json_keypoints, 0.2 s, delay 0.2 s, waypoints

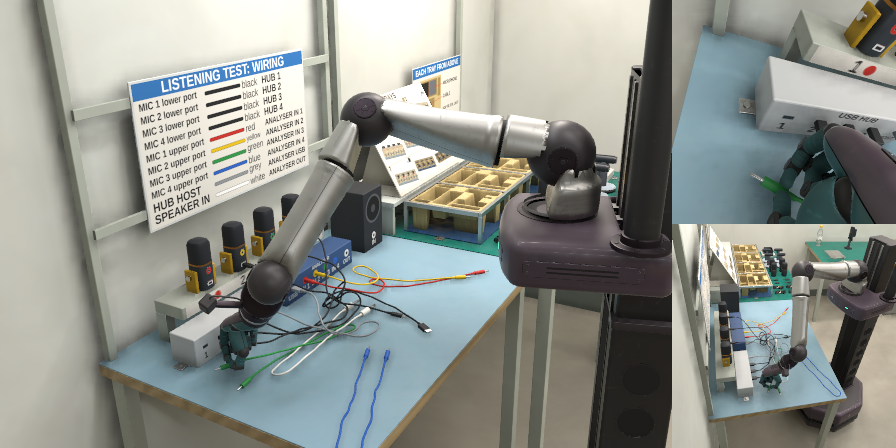R 646 189 16, 8 17 -98, 70 -71 -7, 0, tips 19 37 106, 19 55 108, 7 44 66, -10 40 59, -21 40 53. Base. Camera 123 1210 729, 26 -90 -35, -96 -27 -4
{"arm": {"points": [636.3, 167.8, 134.0, 638.5, 195.8, 16.9, 652.5, 181.6, 15.5], "thumb": [18.8, 36.8, 105.8], "index": [19.4, 54.6, 107.8], "middle": [6.6, 43.6, 66.5], "ring": [-9.7, 40.4, 58.8], "little": [-21.0, 40.3, 53.4]}, "base": [0.0, 0.0, 0.000]}

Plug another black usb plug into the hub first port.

{"arm": {"points": [636.2, 167.8, 151.1, 638.1, 196.0, 34.0, 652.5, 181.4, 32.5], "thumb": [19.6, 52.6, 96.2], "index": [21.8, 39.0, 97.0], "middle": [6.6, 43.6, 64.0], "ring": [-9.8, 40.8, 57.7], "little": [-21.3, 40.7, 52.4]}, "base": [0.1, 0.4, 0.000]}
